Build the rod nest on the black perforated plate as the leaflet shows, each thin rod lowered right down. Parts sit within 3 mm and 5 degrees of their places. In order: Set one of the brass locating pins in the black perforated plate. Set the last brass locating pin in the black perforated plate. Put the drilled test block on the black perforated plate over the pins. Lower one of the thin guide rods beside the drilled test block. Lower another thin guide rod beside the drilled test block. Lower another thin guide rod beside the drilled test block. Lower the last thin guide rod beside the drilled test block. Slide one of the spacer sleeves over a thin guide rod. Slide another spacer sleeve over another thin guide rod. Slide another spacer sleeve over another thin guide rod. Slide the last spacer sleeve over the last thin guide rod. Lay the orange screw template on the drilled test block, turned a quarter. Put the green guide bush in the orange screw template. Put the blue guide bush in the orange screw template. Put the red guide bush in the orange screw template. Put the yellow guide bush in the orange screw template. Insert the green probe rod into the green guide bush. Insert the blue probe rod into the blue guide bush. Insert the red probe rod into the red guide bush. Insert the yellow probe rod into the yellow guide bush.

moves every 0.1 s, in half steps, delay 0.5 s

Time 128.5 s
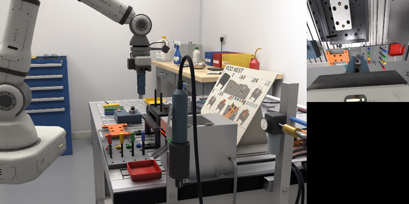C512 R489548525500600500524500403015e405451511

R508516517
R503506505
hold
hold
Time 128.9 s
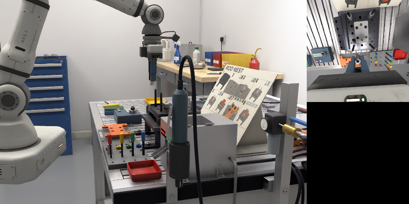C512 R499540543500600500524500403015e413453517

R500504498
R500508498
R500510500
R500510500
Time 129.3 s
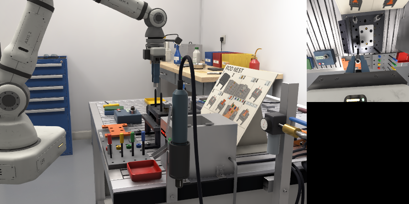C512 R501543547500600501524501403015e416455519

R498512500
R500516500
R500526500
R500538500
